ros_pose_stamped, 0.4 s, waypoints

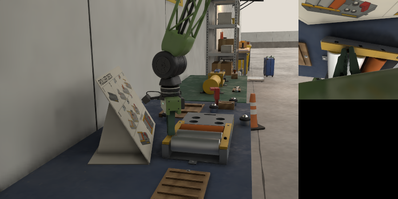R 777 170 53, 0 0 -100, 80 -61 0, 8. Base. Camera 130 893 384, 70 -68 -21, -70 -71 -3
pose: {position: {x: 0.7767, y: 0.1701, z: 0.0534}, orientation: {x: 0.896, y: 0.444, z: -0.001, w: 0.002}}
gripper: {position: 0.0079}
base: {forward: 0.0000, left: 0.0000, turn_left: 0.000}

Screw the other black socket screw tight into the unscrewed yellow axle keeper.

pose: {position: {x: 0.7768, y: 0.1706, z: 0.0539}, orientation: {x: 0.896, y: 0.445, z: 0.000, w: 0.002}}
gripper: {position: 0.0229}
base: {forward: -0.0001, left: 0.0002, turn_left: -0.001}
